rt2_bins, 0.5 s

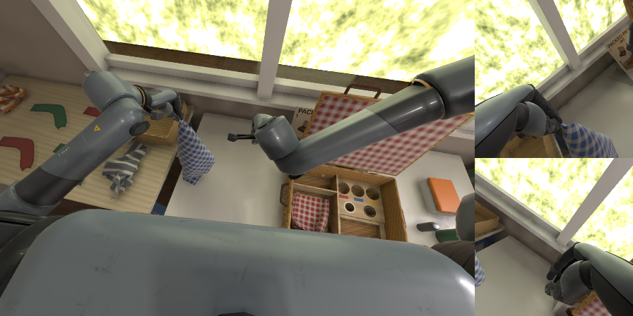R 443 -19 1109, 6 11 -99, 100 -6 5, 4, tips 17 36 123, 24 57 124, 6 57 124, -13 40 65. L 471 238 1150, 4 -8 -100, -97 24 -5, 0, tips 16 -45 123, 24 -52 125, 6 -45 122, -14 -43 56. Base. Head 6 63. Camera 113 6 1600, 45 5 -89, 10 -99 0

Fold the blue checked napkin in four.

0 125 124 112 137 128 145 228 128 128 128 128 128 128 128 128 128 128 128 128 131 120 146 135 127 77 255 128 128 128 128 128 128 128 128 128 128 128 128 128 128 128 128 128
